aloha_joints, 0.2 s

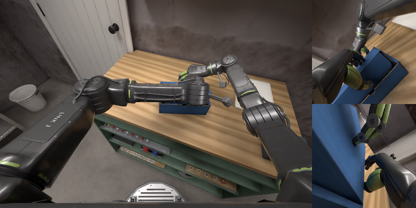R joints 59 22 -31 40 93 -76 -94, 641 -171 60, 25 31 -92, 5 94 33, 43, tips 15 22 124, 23 80 126, 6 79 124, -10 40 63, -21 39 57. L joints 77 -5 -90 87 24 -80 75, 508 -169 119, 30 1 -95, -90 34 -28, 61, tips 15 -9 124, 21 -86 125, 3 -84 126, -13 -84 122, -28 -86 110. Torso joints 456. Base. Head 0 52. Camera 99 -2 558, 62 0 -79, 0 -100 0
[1.342, -0.081, -1.576, 1.520, 0.414, -1.394, 1.305, 0.63, 0.015, -0.009, 0.124, 0.021, -0.086, 0.125, 0.003, -0.084, 0.126, -0.013, -0.084, 0.122, -0.028, -0.086, 0.110, 1.030, 0.376, -0.548, 0.696, 1.628, -1.334, -1.636, 0.45, 0.015, 0.022, 0.124, 0.023, 0.080, 0.126, 0.006, 0.079, 0.124, -0.010, 0.040, 0.063, -0.021, 0.039, 0.057, 0.456, 0.000, 0.000, 0.000, -0.001, 0.902]

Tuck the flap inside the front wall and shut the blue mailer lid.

[1.319, -0.075, -1.582, 1.539, 0.399, -1.406, 1.314, 0.64, 0.014, -0.011, 0.124, 0.021, -0.088, 0.125, 0.004, -0.088, 0.125, -0.013, -0.088, 0.122, -0.027, -0.088, 0.109, 1.026, 0.376, -0.547, 0.697, 1.628, -1.331, -1.638, 0.46, 0.016, 0.020, 0.124, 0.023, 0.082, 0.126, 0.006, 0.082, 0.125, -0.010, 0.040, 0.061, -0.020, 0.039, 0.055, 0.457, 0.000, 0.000, 0.000, 0.000, 0.900]
